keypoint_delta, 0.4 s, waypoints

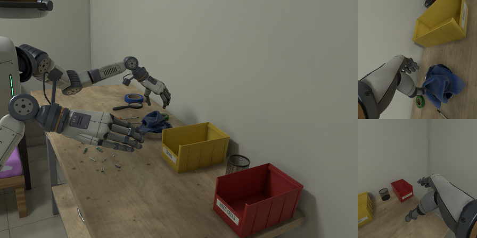R -110 353 685, 54 65 53, 83 -34 -43, 96, tips 15 -12 123, 21 106 124, 4 106 125, -13 107 122, -28 104 102. L -53 506 1324, 13 94 32, -96 4 27, 57, tips 15 -11 124, 21 -82 125, 4 -83 125, -13 -84 122, -28 -85 109. Camera 665, 4 39 92, 100 -9 0

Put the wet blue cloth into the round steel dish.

R500500500500500499500500500 L468444474496500502504500498t500500500i500500500m500500500r500500500l500500500
